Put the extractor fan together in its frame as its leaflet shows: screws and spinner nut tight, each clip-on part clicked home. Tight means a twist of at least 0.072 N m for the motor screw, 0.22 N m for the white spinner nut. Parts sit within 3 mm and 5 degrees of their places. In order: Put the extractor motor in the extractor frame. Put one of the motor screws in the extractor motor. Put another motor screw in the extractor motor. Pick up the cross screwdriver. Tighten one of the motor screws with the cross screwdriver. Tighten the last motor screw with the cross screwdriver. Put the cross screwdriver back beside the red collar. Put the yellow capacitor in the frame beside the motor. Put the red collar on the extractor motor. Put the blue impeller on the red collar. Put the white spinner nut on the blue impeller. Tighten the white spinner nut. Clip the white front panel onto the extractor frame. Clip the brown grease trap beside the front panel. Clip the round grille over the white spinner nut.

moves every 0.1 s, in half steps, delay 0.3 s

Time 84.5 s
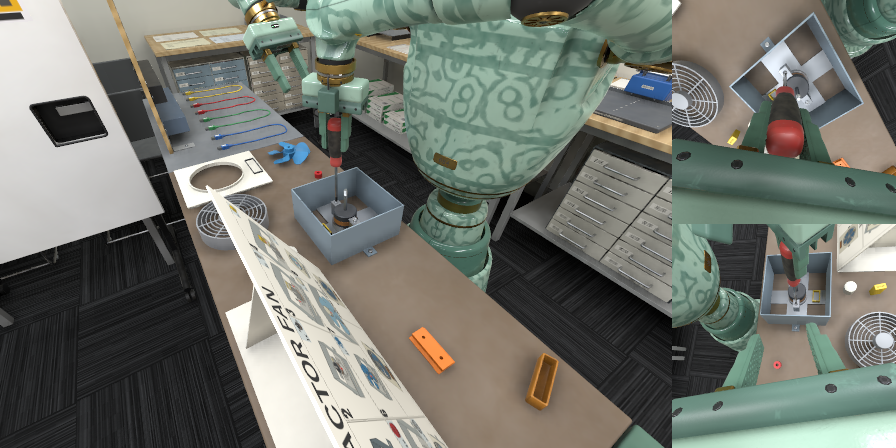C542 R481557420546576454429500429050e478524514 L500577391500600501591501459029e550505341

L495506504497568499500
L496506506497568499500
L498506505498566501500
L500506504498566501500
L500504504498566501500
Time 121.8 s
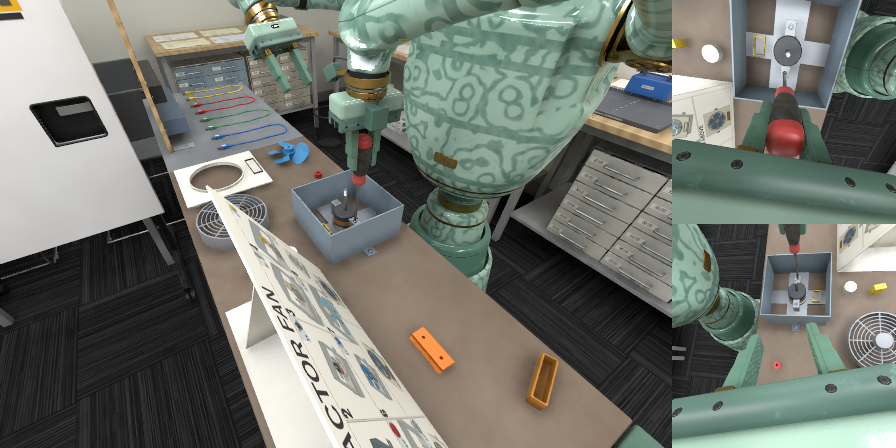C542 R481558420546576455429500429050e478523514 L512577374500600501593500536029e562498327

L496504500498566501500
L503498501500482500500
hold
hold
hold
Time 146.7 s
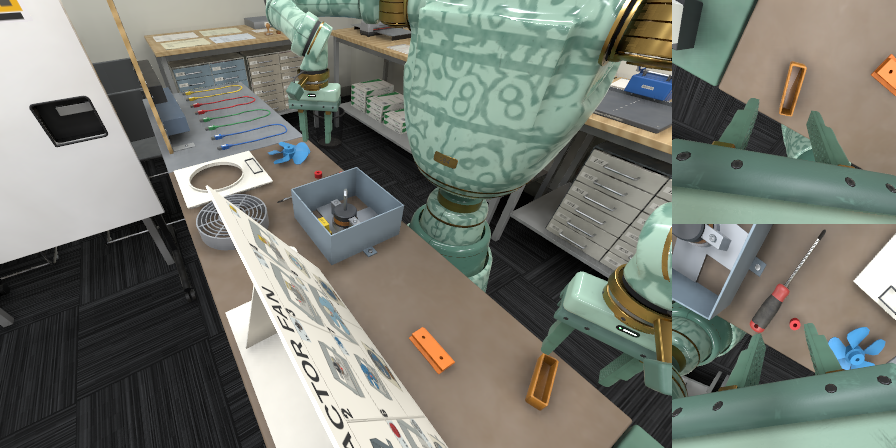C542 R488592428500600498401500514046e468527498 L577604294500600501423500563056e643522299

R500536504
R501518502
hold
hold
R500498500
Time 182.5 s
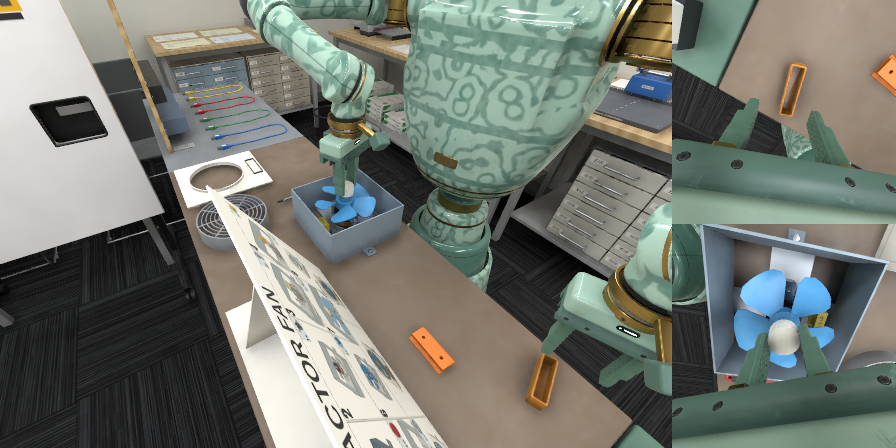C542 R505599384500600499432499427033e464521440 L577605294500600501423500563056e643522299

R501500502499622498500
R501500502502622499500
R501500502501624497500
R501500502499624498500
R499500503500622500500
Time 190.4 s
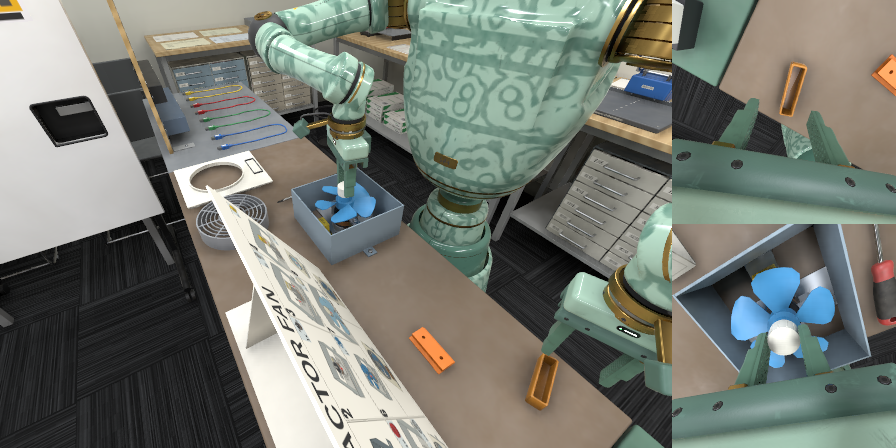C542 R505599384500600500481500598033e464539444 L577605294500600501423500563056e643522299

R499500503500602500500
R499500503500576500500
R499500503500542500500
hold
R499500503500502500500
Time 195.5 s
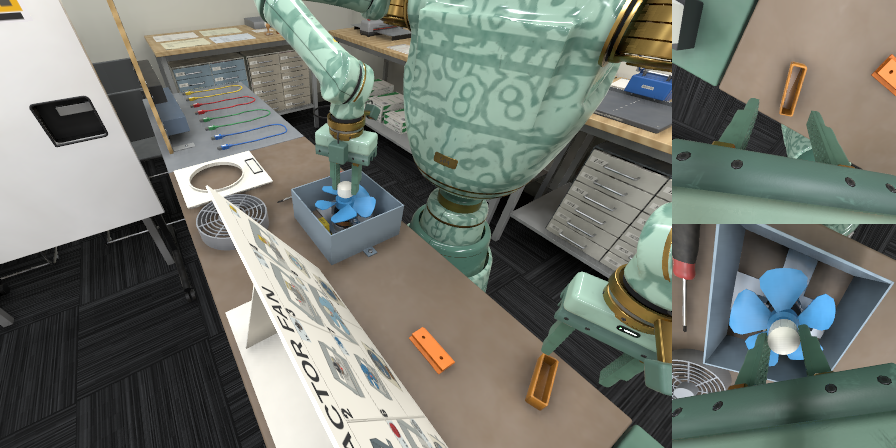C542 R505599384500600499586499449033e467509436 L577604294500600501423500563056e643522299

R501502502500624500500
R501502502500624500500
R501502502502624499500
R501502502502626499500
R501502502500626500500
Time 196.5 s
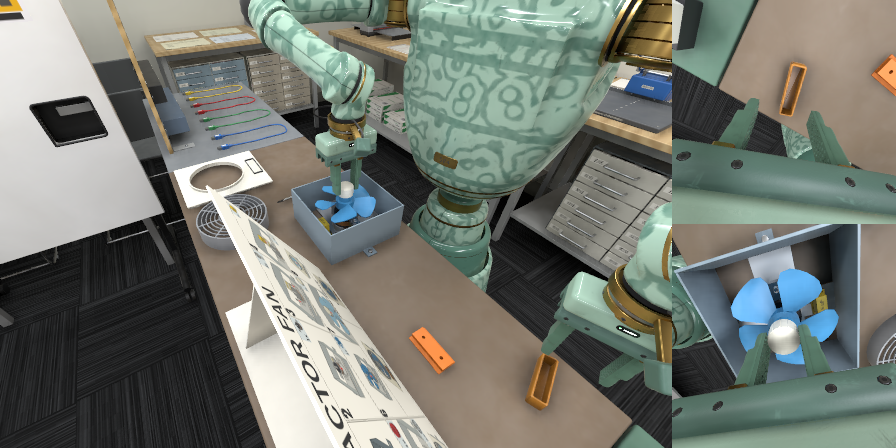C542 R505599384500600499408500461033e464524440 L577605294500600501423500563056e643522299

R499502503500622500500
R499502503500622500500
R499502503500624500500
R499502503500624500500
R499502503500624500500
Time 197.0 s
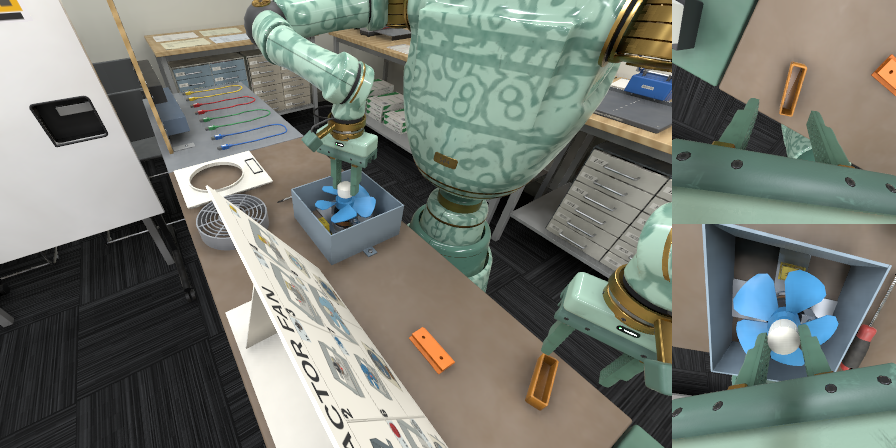C542 R505599384500600500424500565033e464533443 L577605294500600501423500563056e643522299

R499502503500624500500
R499502503500624500500
R499502503500620500500
R499502503500602500500
R499502503500578500500
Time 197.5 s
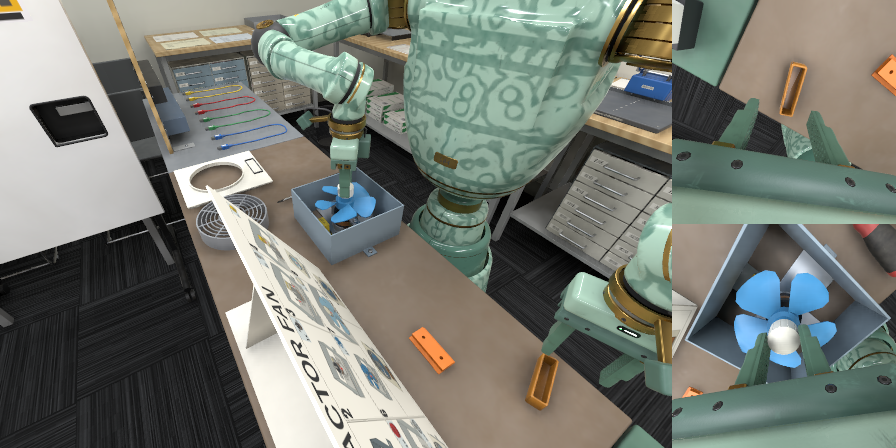C542 R505599383500600500525500597033e465542445 L577605294500600501423500563056e643522299

R499502503500544500500
hold
hold
hold
R501500502500500500500
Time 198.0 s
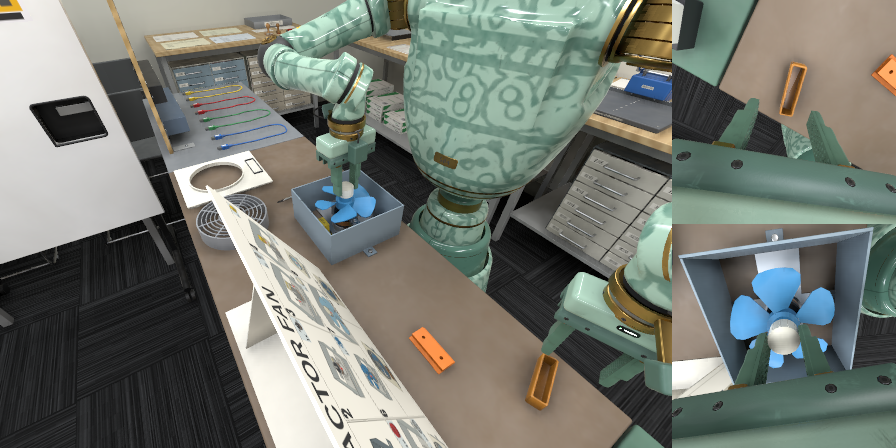C542 R505599383500600500581500559033e467550446 L577605294500600501423500563056e643522299

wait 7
R501500502500472500510
R499502503500442500500
R499502503500410500500
R501500502500390500500
R500498500500380500500
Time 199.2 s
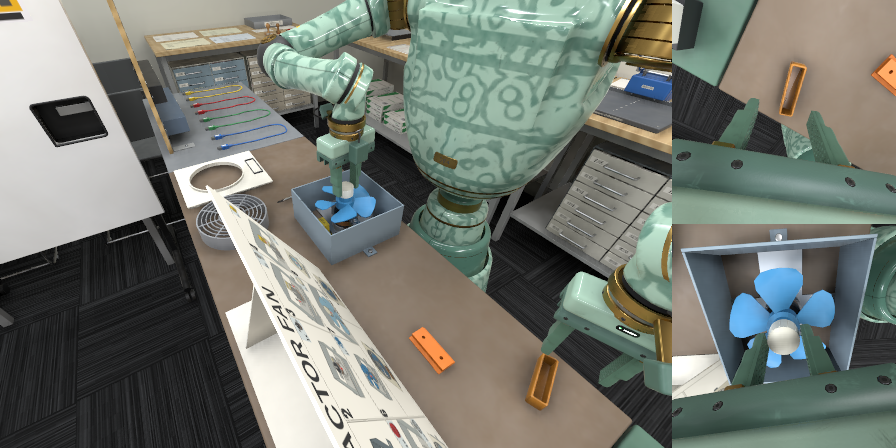C542 R505599384500600500573500569043e467549446 L577605294500600501423500563056e643522299

R500498500500378500500
R500498500499378498500
R500498500499376498500
R500498500500378500500
R501498502500378500500
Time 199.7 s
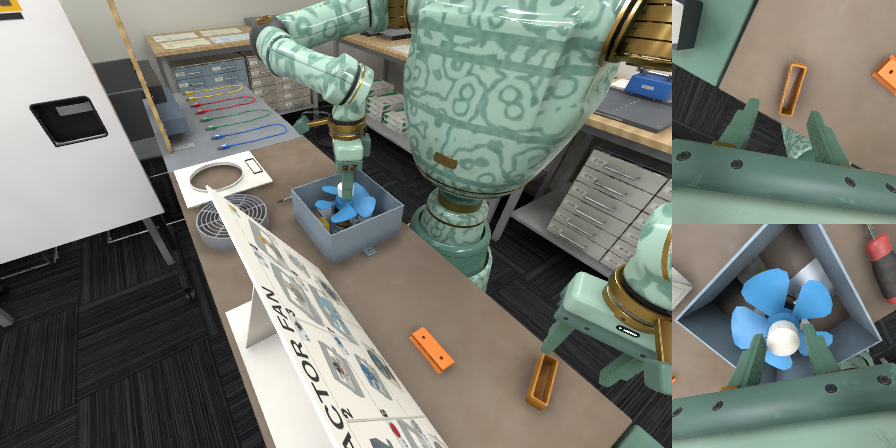C542 R505600384500600500480500598043e465540444 L577605294500600501423500563056e643522299

R501498502499378498500
R500498500499378498500
R500500500500376500500
R502500499500376500500
R503498501500378500500
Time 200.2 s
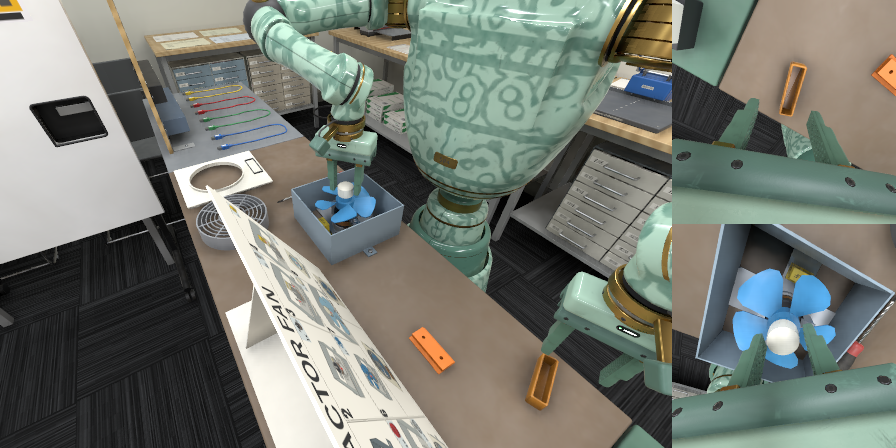C542 R505600384501600500403501525043e464531442 L577605294500600501423500563056e643522299

R501498502500378500500
R500498500500378500500
R500498500499378498500
R500498500499378498500
R501500502500378500500
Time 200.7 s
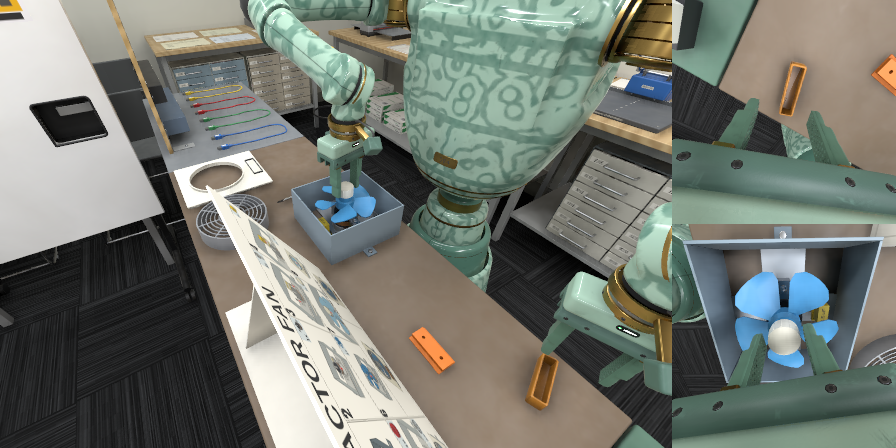C542 R505600384500600500435500424043e464522440 L577604294500600501423500563056e643522299

R501500502500378500500
R500498500500376500500
R500498500500376500500
R500498500500380500500
R500498500500400500500
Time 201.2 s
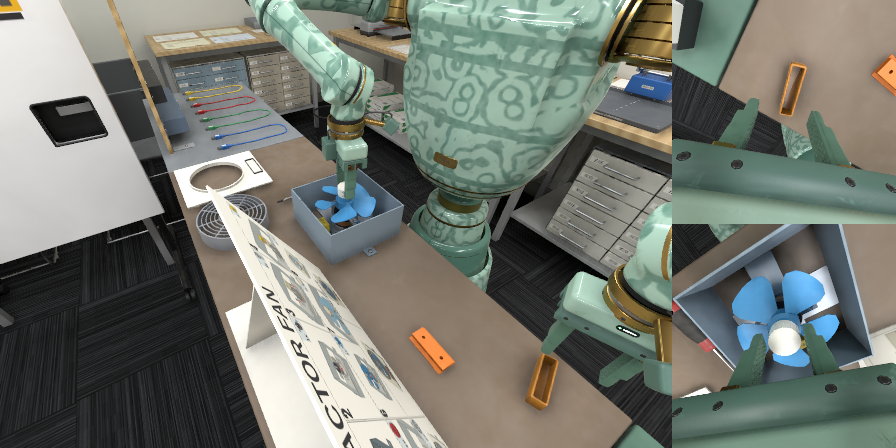C542 R505600384501600500538499408043e465514437 L577605294500600501423500563056e643522299

R500498500500424500500
R501500502500458500500
R501500502
R501500502500498500500
R500498500
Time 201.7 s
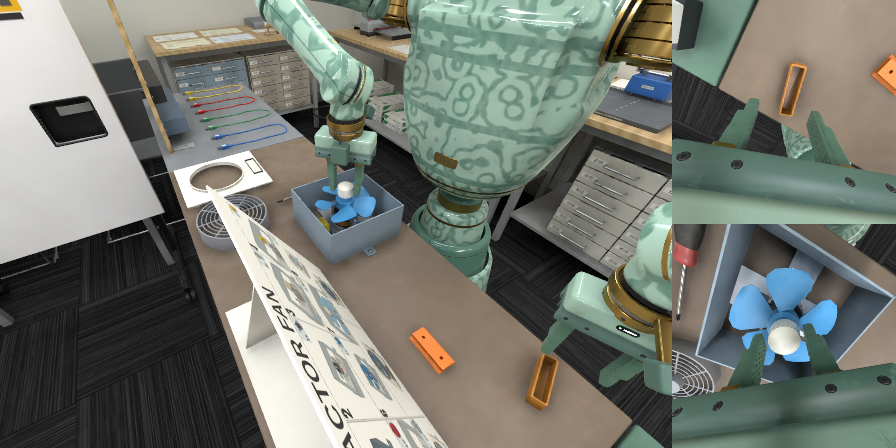C542 R505599384501600499596499471043e467508435 L577605294500600501423500563056e643522299

hold
R500498500501506502460
R500500500501528502460
R502500499500556500460
R500500500500586500490
R500500500500610500490
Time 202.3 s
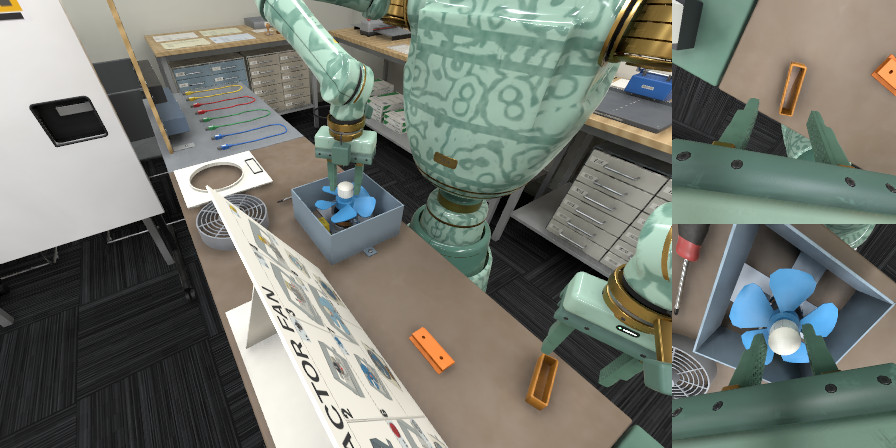C542 R505600384500600500596500470033e467508435 L577604294500600501423500563056e643522299

R500500500500620500490
R500500500500622500500
R500500500500624500500
R500500500500624500500
R501500502500622500500
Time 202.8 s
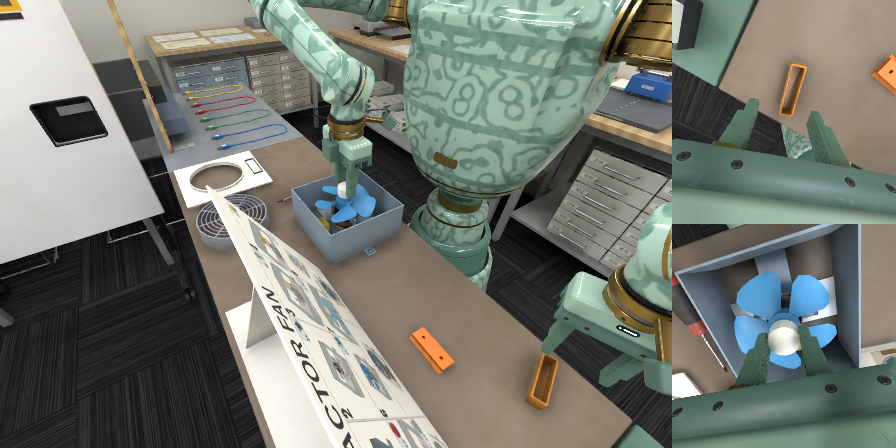C542 R505600384500600500538500408033e466513436 L577604294500600501423500563056e643522299

R501500502500624500500
R501500502500624500500
R501500502500624500500
R501500502500622500500
R501500502500622500500
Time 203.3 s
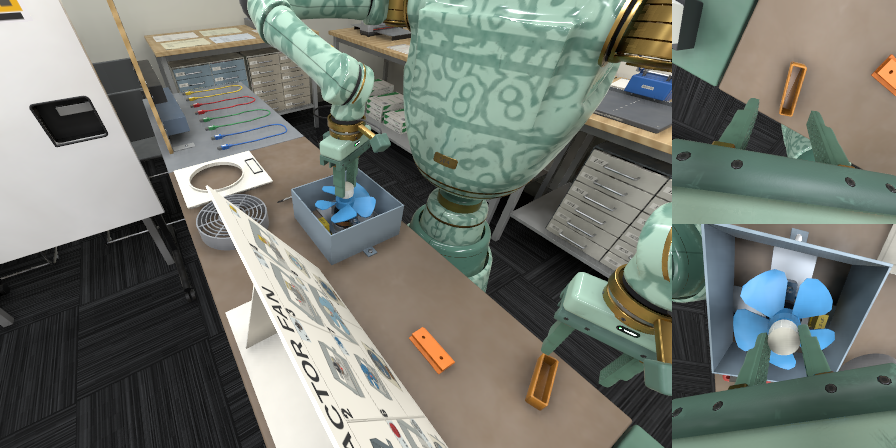C542 R505600384500600500434500425033e464520439 L577605294500600501423500563056e643522299

R501500502500622500500
R501500502500624500500
R501500502500624500500
R501500502500624500500
R501500502500622500500
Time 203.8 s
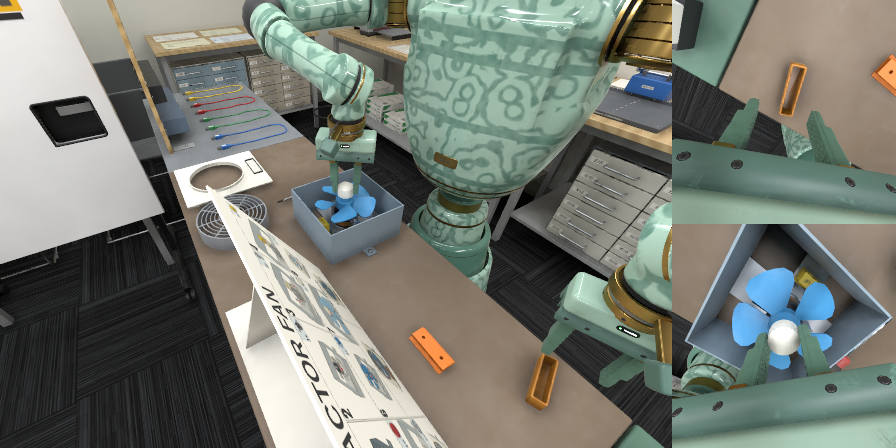C542 R505600384500600499403500526033e464529442 L577605294500600501423500563056e643522299

R501500502500622500500
R501500502500622500500
R501500502500500500500
hold
hold
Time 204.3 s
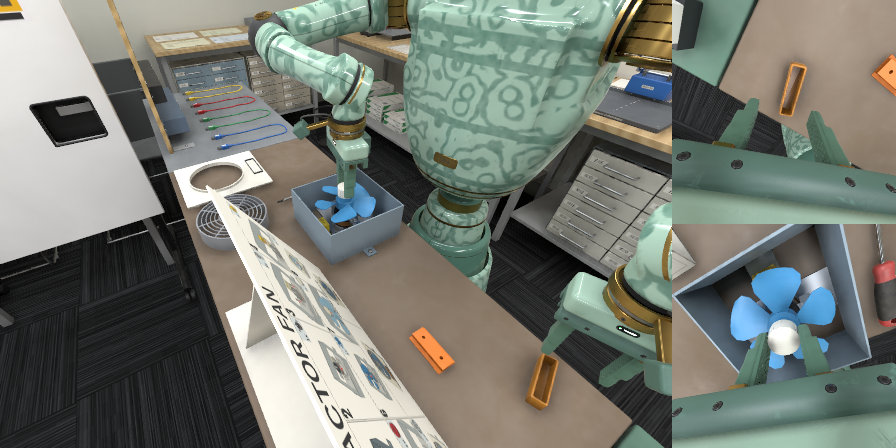C542 R505600384500600499480501598033e464538444 L577605294500600501423500563056e643522299

hold
hold
R501500502500500500500
R499500503500512500500
R499500503500526500500
R499500503500524500500
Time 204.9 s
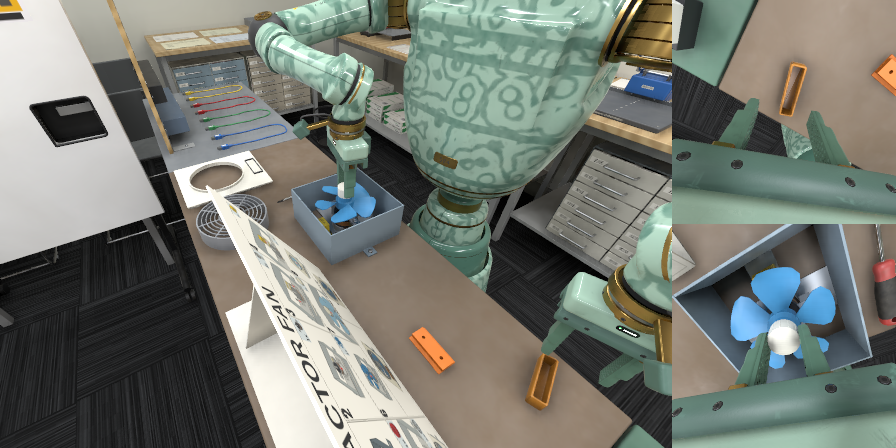C542 R505600384500600499470501595033e464539444 L577605294500600501423500563056e643522299

hold
hold
R501500502500500500500
hold
hold
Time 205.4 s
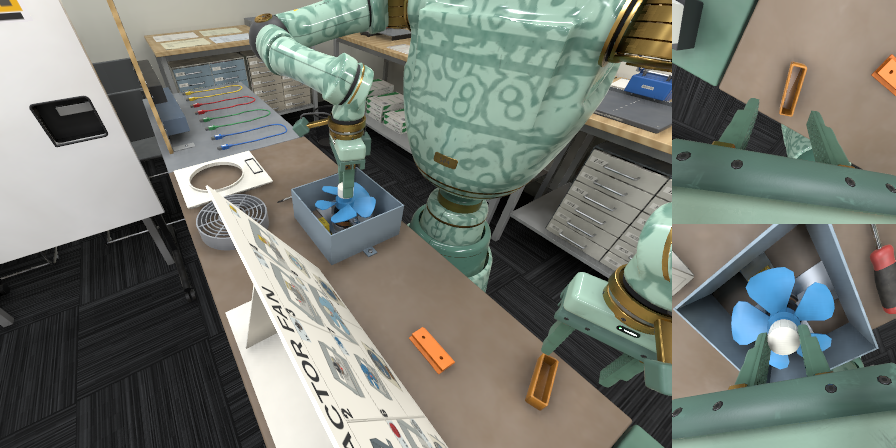C542 R505600383500600499482501598033e464540444 L577605294500600501423500563056e643522299

hold
R501500502500500500540
R501500502500500500540
R500498500500500500536
R500498500
R500498500
R497480503
R491456510500494500500
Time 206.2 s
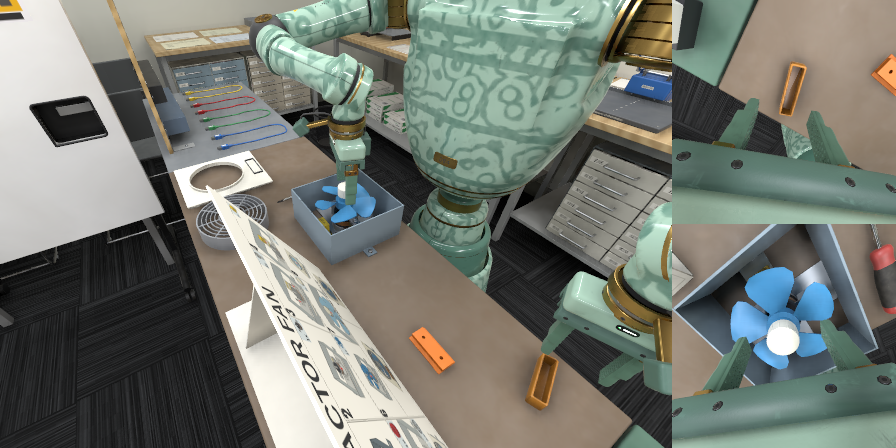C542 R505600384500600499482501598080e464540444 L577604294500600501423500563056e643522299

R474442526500480500500
R451440543500462500500
R430458562500448500500
R418480574500438500500
R415496577500432500500
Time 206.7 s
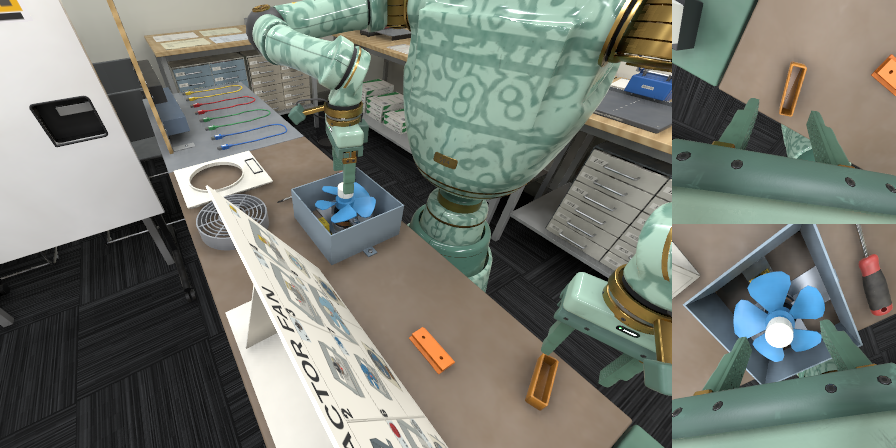C542 R503592386500600499476501597080e463534448 L577605294500600501423500563056e643522299

R416500575500430500500
R419500571500430500500
R422498570501432502500
R424498569501432502500
R423498567501430502500
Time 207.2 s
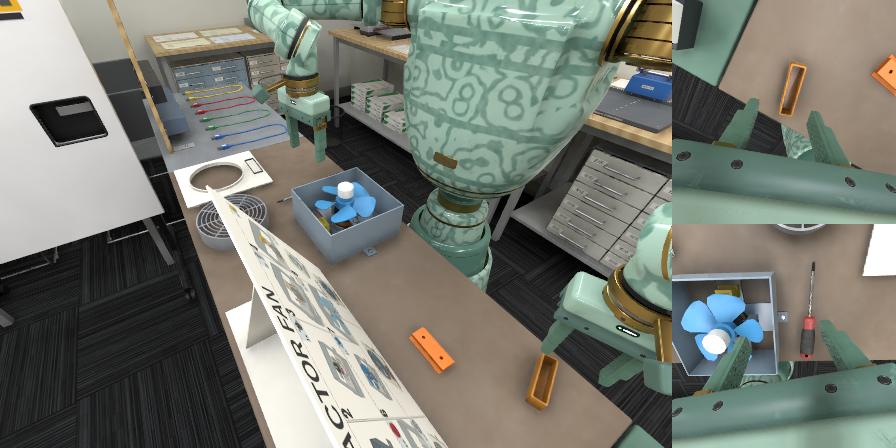C542 R482587404501600499428501570080e461525474 L577605294500600501423500563056e643522299

R422500568500430500500
R421500571500430500500
R418500574501432502500
R415502577501432502500
R419516571501438502500
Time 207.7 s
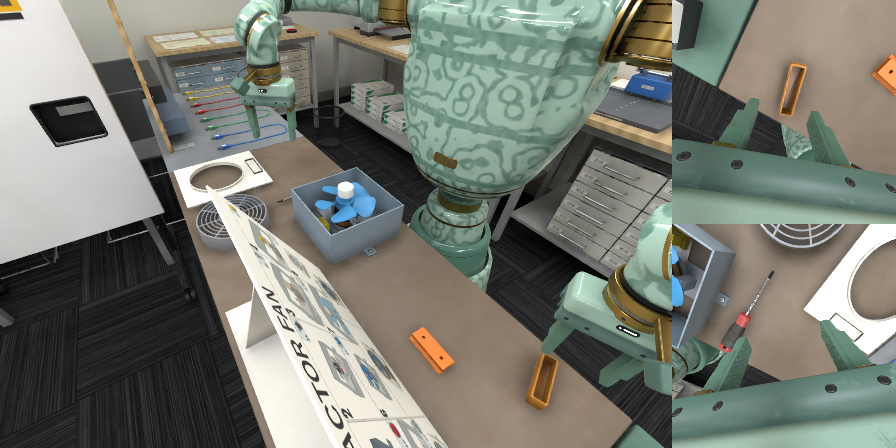C542 R462587422501600499401501515080e467522495 L577604294500600501423500563056e643522299

R428534563501446502500
R449550546501460502500
R470558527501474502500
R489554511501486502500
R496542501
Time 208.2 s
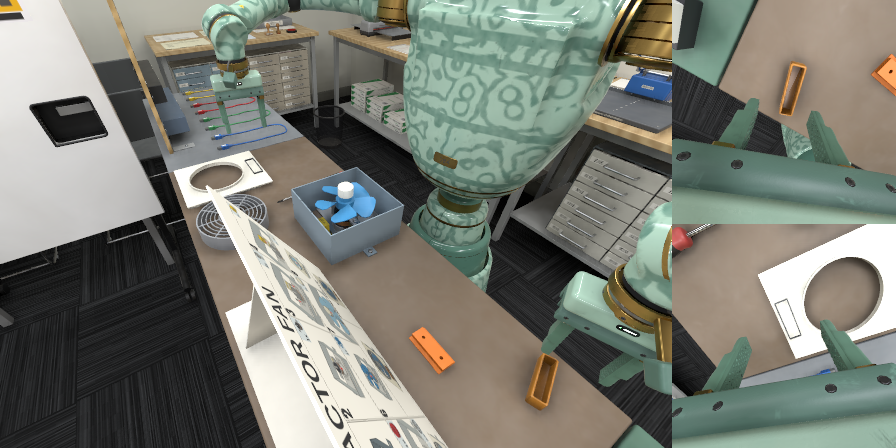C542 R441590440501600499409500459080e472523506 L577604294500600501423500563056e643522299

R500522500
hold
hold
R500500500
hold
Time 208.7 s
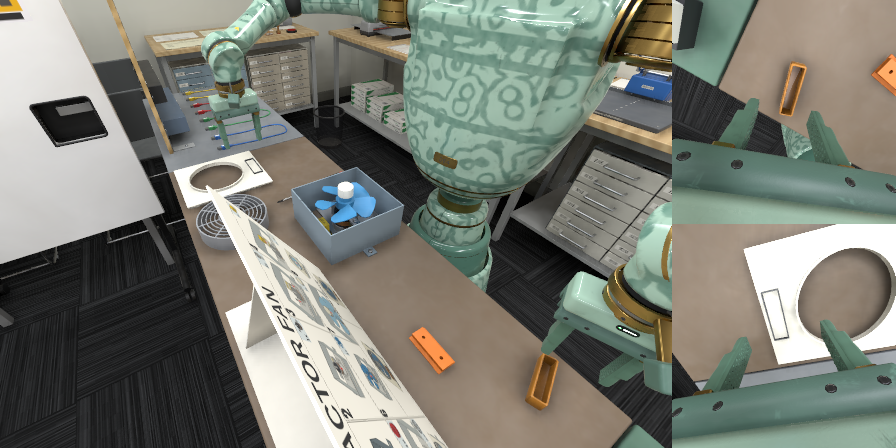C542 R437602444500600499415500448080e472526505 L577605294500600501423500563056e643522299

R501516502
R502536506
R503556507500502500500e493506488
R502566506
R501562502
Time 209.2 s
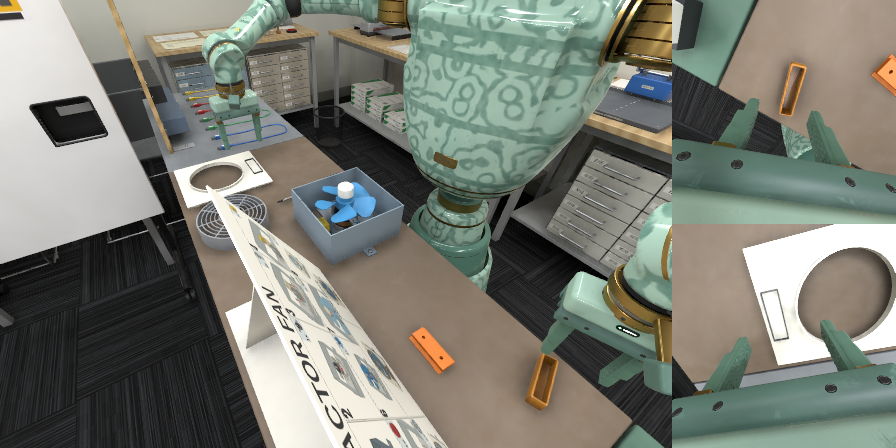C542 R437603444500600499415500448080e472526504 L577604294500600501423500563056e643522299

R501556502
R501542502500500500500
R501530502
R500514500
R500504500
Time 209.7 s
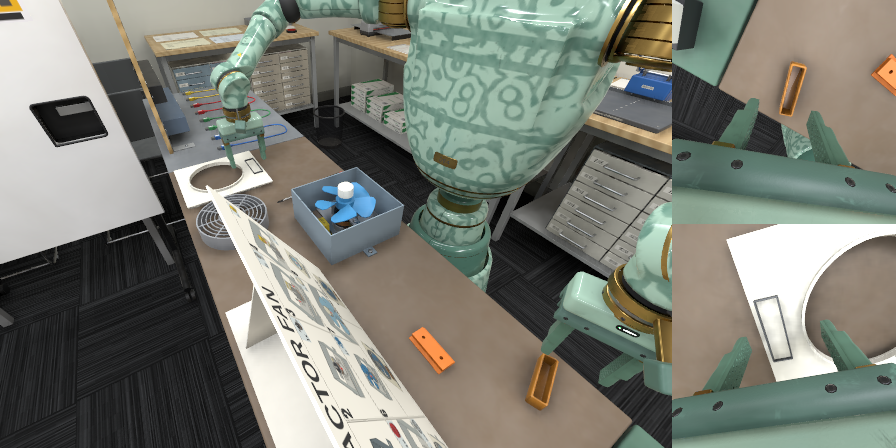C542 R437619445500600499414500449080e469529500 L577604294500600501423500563056e643522299

hold
hold
R500498500500500500460 L500500500500500500460
R501500502500500500460 L500500500500500500460
R501500502500500500460 L501498502500500500461
R501500502500500500490
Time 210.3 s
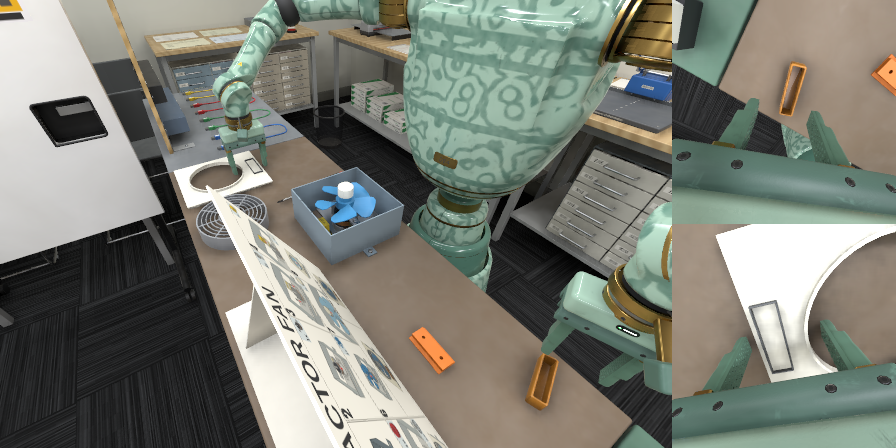C542 R437623445501600499414500449080e469531499 L577604294500600501423500563056e643522299

R501498502500500500490 L500496500
R500478500500500500490 L500478500
R500452500 L500450500
R499422498 L492420507
R504402499 L481404518500502500500
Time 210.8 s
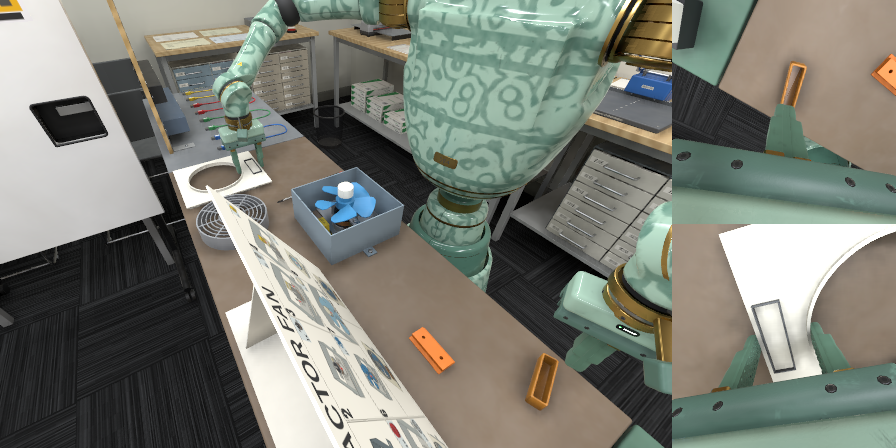C542 R437623445501600499414500449056e469531499 L577604294500600501423500563000e643522299

R510390494 L453416538500506500500
R523386487 L424444563502510499500
R551410471 L405472579502512499500e399466478
R581442455 L400490583500512500500
R603472444 L398498584500512500500
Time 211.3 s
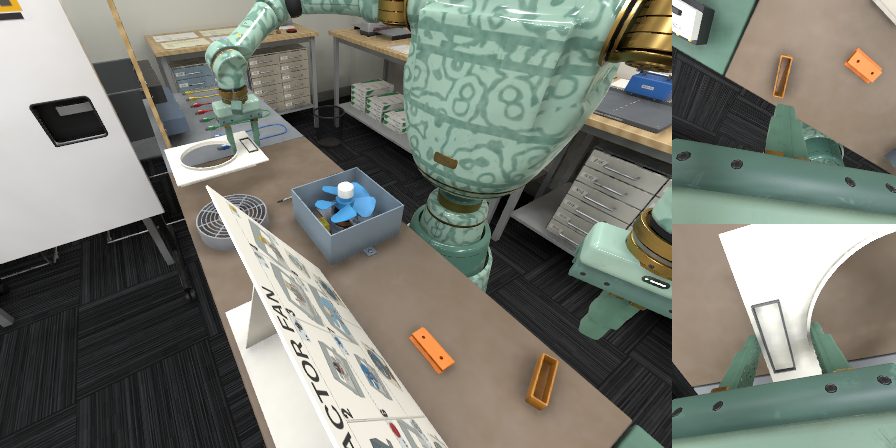C542 R438603445500600499414500449056e472525505 L572586298500600500424500565000e643516300

R610490441e484490476 L399500586501512502500
R612498440 L397500587501514502500
R610498441 L399500586501514502500
R612500440 L399500586501514502500
R614500439 L397500587501514502500
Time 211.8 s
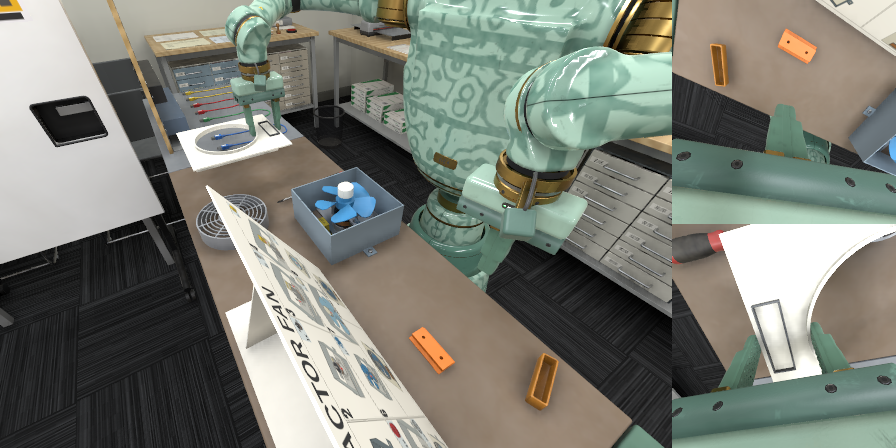C542 R458589433500600500414500449056e471523504 L547582319501600500431501572000e614511297

R614498439 L396500585501514502500
R614498439 L399502586501514502500
R614500439 L403500582501512502500
R614500439 L408500578501510502500
R609500444498500501500 L419498567500508504500
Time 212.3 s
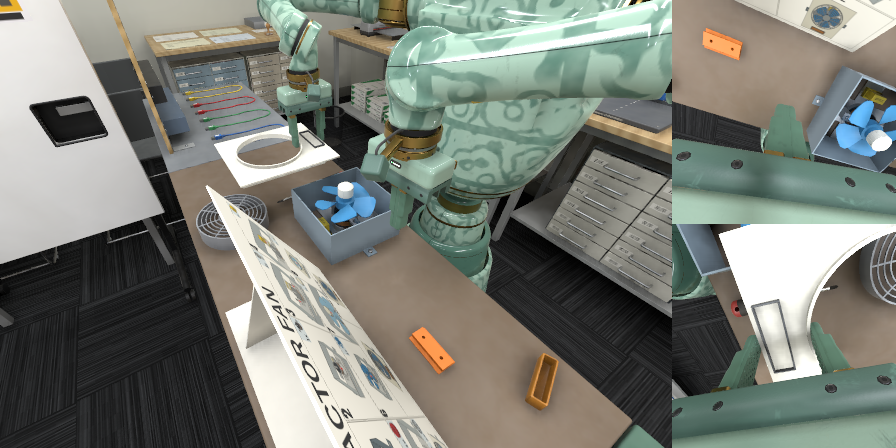C542 R486589418500600500414500449056e463522486 L521582341501600500441501581000e582511306

R601500447 L432500555500506504500
R587500454 L450500542499504503500
R573502462 L464500529501504502500
R555506471 L481500516
R538508481 L492500507
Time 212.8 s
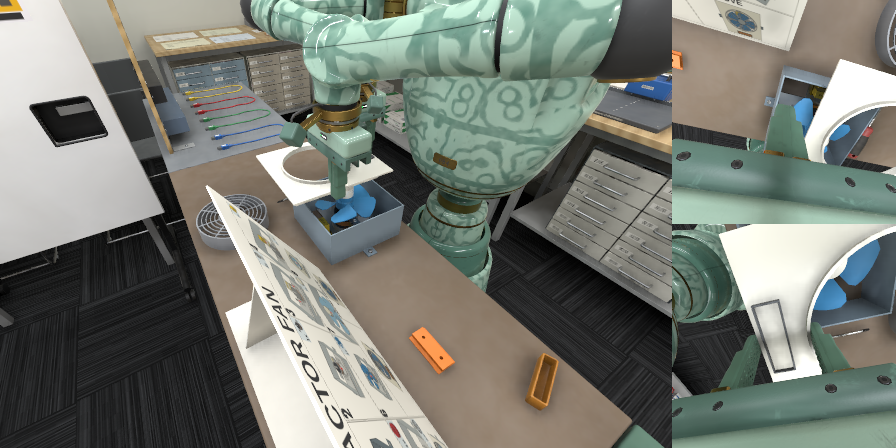C542 R514589403500600500414500449056e461526452 L499582360501600500448500585000e560513323

R522506489
R509502496
hold
hold
R502518499 L502520499
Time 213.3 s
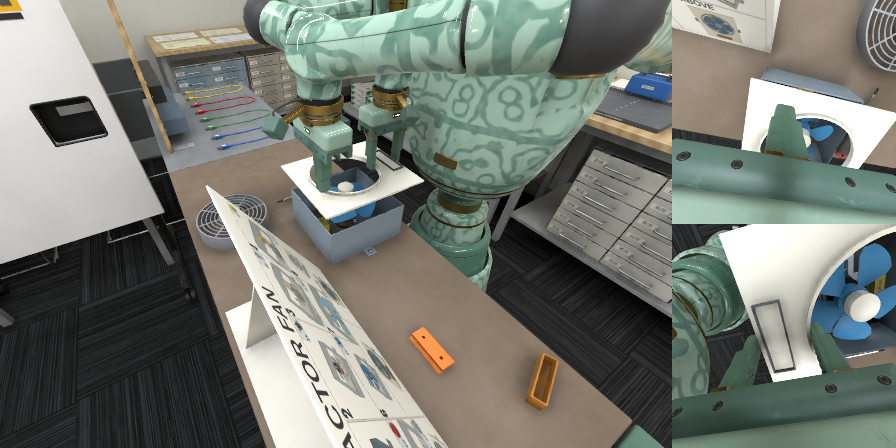C542 R526591396500600500414500449056e465529436 L494582364501600501449500586000e556514328

R503540501497500499500 L502540499
R501546502 L502548499
R500540500498500501500 L500542500
R500532500 L501532502
R503522501 L503522501
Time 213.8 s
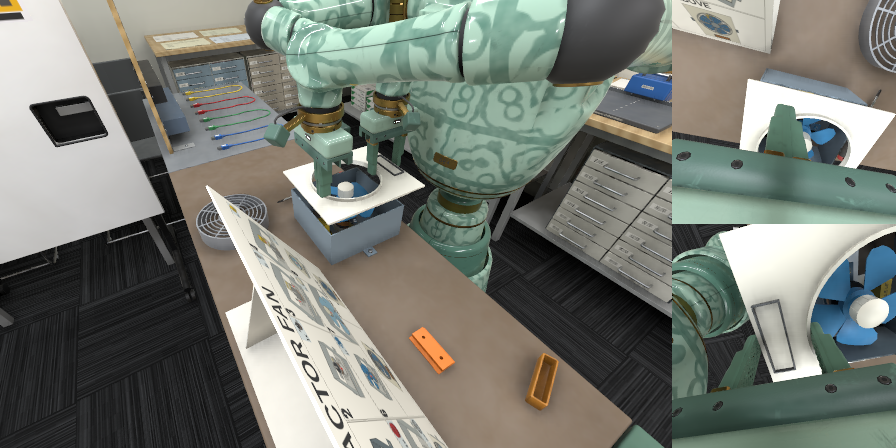C542 R527595396501600499414501449056e466532436 L495586364500600501449499586000e556517328

R501510502
L500504500
L500500500
hold
L503502501
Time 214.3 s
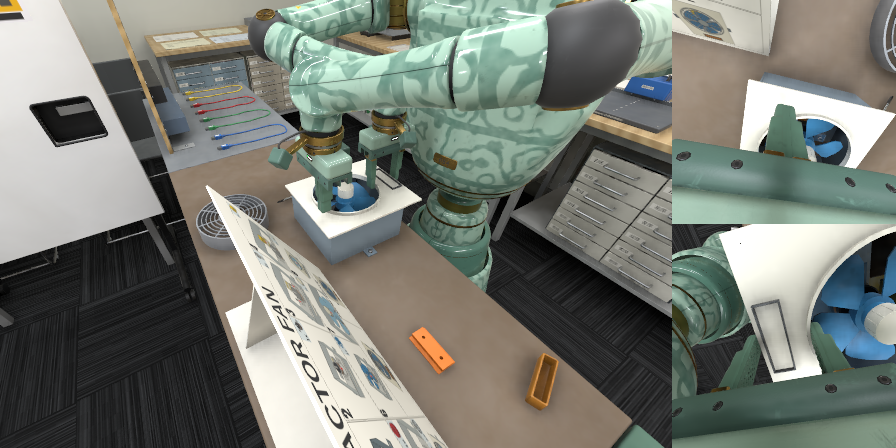C542 R527603396501600499414500449056e466537436 L495594364500600501449499586000e555521328

R500500500 L501524502
R500504500 L500546504
R500506500 L500542504
R502506499 L501524502
R502508499 L502510499
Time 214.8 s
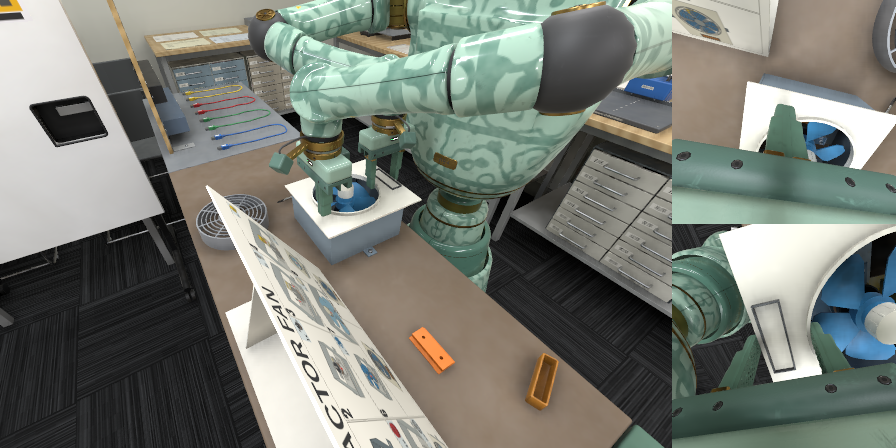C542 R527603396501600499414500449056e466537436 L494598364500600501449500586000e555523328

R502510499 L502510499
hold
R501508502 L500506500
R501506502 L500496500
R501504502 L500486500
R501502502 L500484500
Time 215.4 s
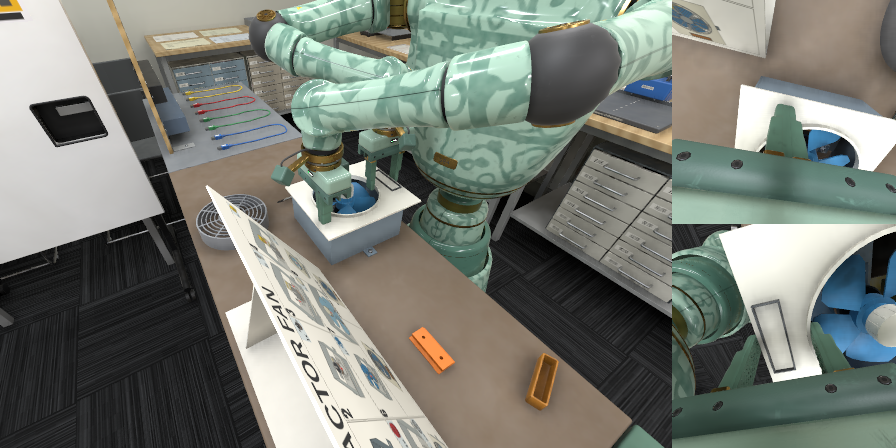C542 R527604396501600499414501449056e466537436 L494602364500600501449499586000e554526329

hold
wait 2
R501500502
R501496502
hold
hold
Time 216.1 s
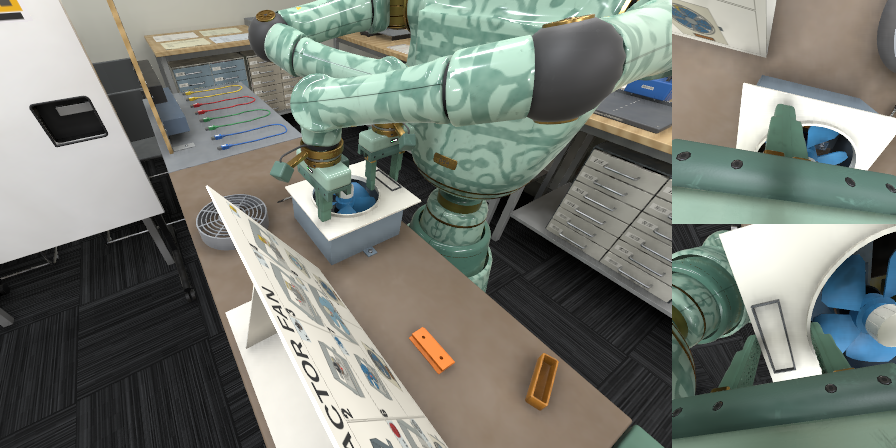C542 R527604396501600499414501449056e466537436 L494600364500600501449499586000e554525329

hold
R501498502
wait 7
R501500502500500500516 L501498502498500501540
L501498502498500501540
L503498501500500500540
L502500499500500500517
R500492500 L502494499
R500468500 L505470496
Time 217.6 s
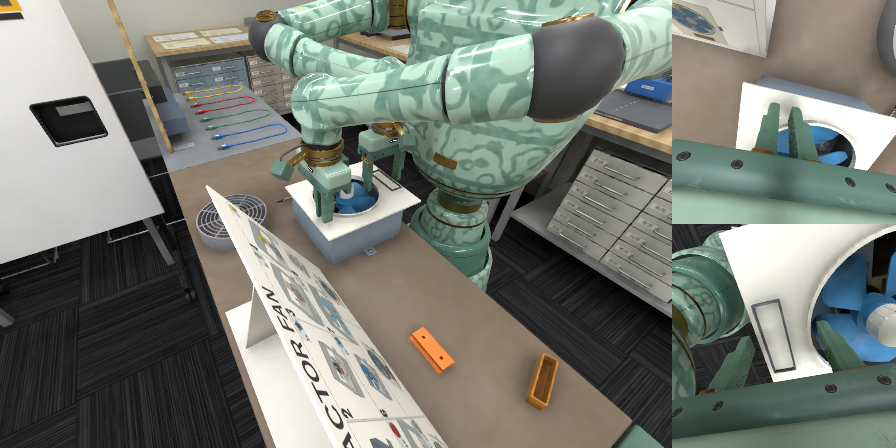C542 R527604396501600499414501449072e466537436 L494600364500600500449500586028e554525329

R495442504 L514444488500498500500
R477424513 L541436468502494499500
R453422527 L567446447502492499500
R423442546 L588468428500490500500
R403468558 L598488418499490498500
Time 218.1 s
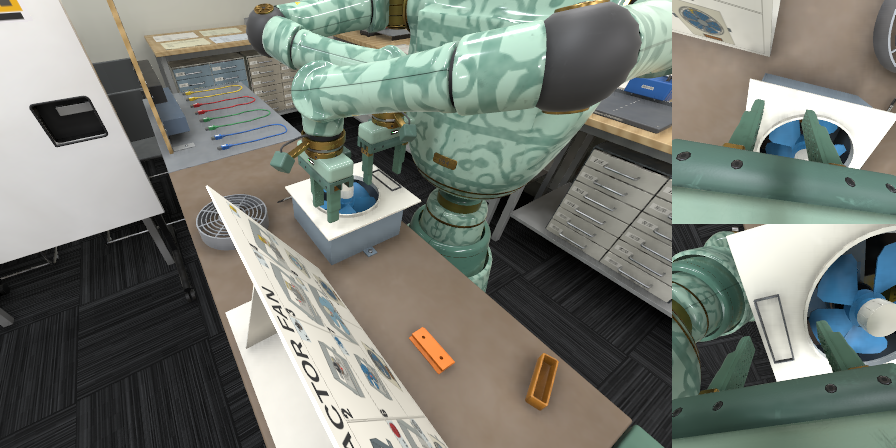C542 R526598397501600499414501449072e465533437 L496594363500600500449500586045e556521327

R396486568 L604498415501488497500
R395492572 L606500415501486497500
R400492579 L608500414501486497500
R408492587 L606500415501486497500
R415494594 L606500415499486498500
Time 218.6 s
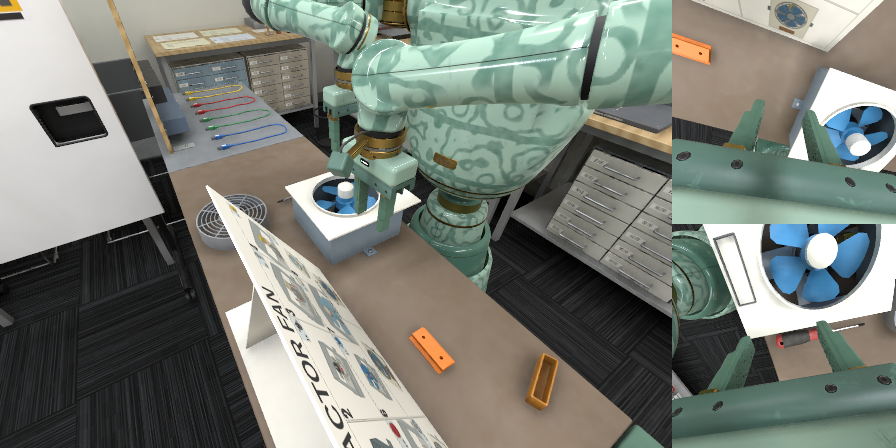C542 R506585408501600498414500449072e460522466 L517586345499600500442499581045e577514308

R424494595 L605502413499486496500
R434494589 L607502412499486496500
R442496577 L606500415499488498500
R454498562 L607500412499488498500
R467498546 L604506415499488498500
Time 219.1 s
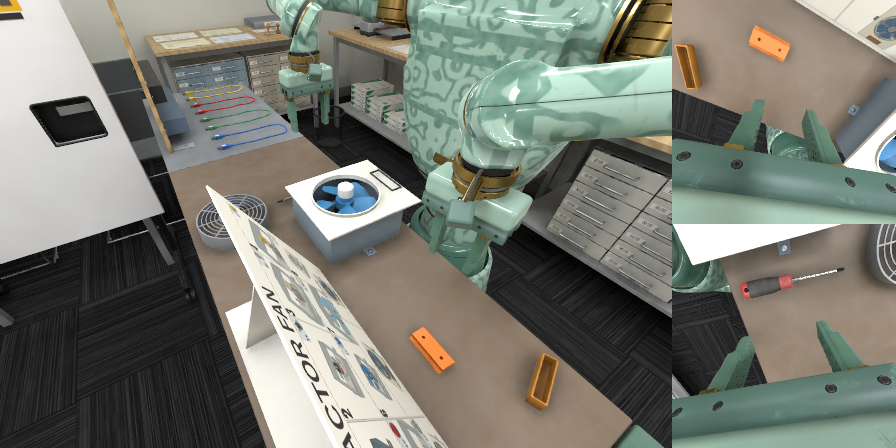C542 R483583431501600498414500449072e471522503 L544586322499600500432499573045e609513297

R481498527 L596526423499490498500
L580546436499492498500
L554562457499494498500
L527568476e507516501
L512558491499498498500
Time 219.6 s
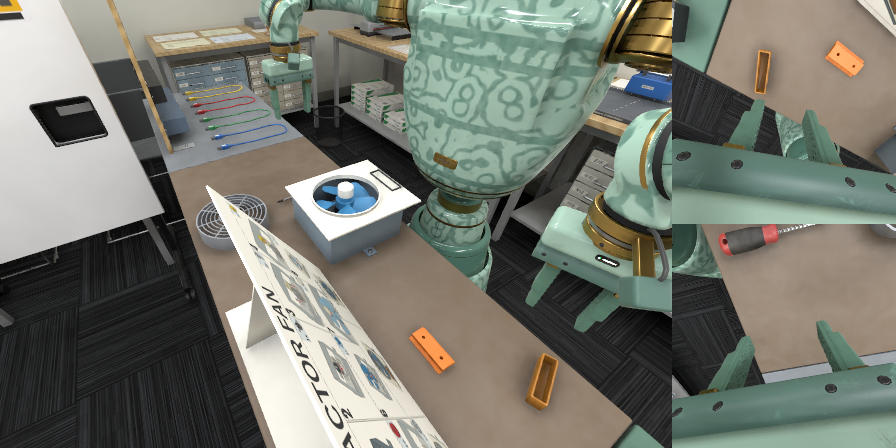C542 R472582445501600499414500449072e482524518 L569588301499600500425499566045e640517298

L504540499
L503520501
hold
hold
hold
